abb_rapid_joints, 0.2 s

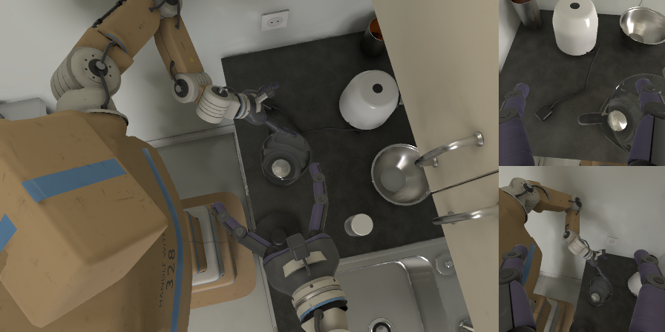R joints 116 38 -76 111 -31 37 -161, 289 12 701, -15 90 -41, 98 18 2, 126, tips 0 -74 146, 0 74 147. L joints 46 57 -101 129 39 -72 155, 408 285 252, 75 4 -66, 10 -99 5, 126, tips 0 74 146, 0 -74 147. Torso joints 737. Camera 248 -67 1252, 4 21 -98, 98 -20 -1
T_ROB_R: MoveAbsJ [116.5,38.3,-75.5,110.7,-31.3,37.3,-161.1], vmax, fine, tool0;
T_ROB_R: g_MoveTo 126.1;
T_ROB_R: Set_thumb [0.0,-74.4,146.1];
T_ROB_R: Set_index [0.0,73.6,146.7];
T_ROB_L: MoveAbsJ [45.9,57.0,-100.5,129.2,38.8,-71.6,154.9], vmax, fine, tool0;
T_ROB_L: g_MoveTo 126.1;
T_ROB_L: Set_thumb [0.0,74.4,146.2];
T_ROB_L: Set_index [0.0,-74.1,146.6];
Set_torso [737.0];

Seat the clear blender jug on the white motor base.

T_ROB_R: MoveAbsJ [116.5,38.3,-75.5,110.8,-31.3,37.2,-161.0], vmax, fine, tool0;
T_ROB_L: MoveAbsJ [46.6,58.9,-100.3,129.6,29.4,-59.1,153.6], vmax, fine, tool0;
T_ROB_L: Set_thumb [0.0,74.4,146.3];
T_ROB_L: Set_index [0.0,-74.4,147.1];
